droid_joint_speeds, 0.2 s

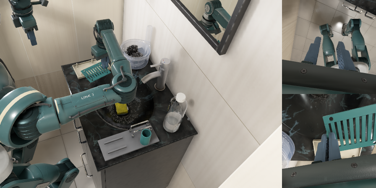R joints 92 35 -86 88 -89 96 -18, 508 -166 931, -1 0 -100, -95 32 0, 3. L joints 118 27 -84 111 -59 98 -118, 330 60 1081, 0 0 -100, -43 -90 0, 34. Torso joints 326. Base. Camera -150 -677 1758, 57 27 -78, 52 -85 9

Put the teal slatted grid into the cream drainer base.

[0.00, 0.00, 0.00, 0.00, 0.00, 0.00, 0.00, 1.00, 0.00, 0.00, 0.00, 0.00, 0.00, 0.00, 0.00, 0.69, 0.000, 0.000, 0.000, 0.00]
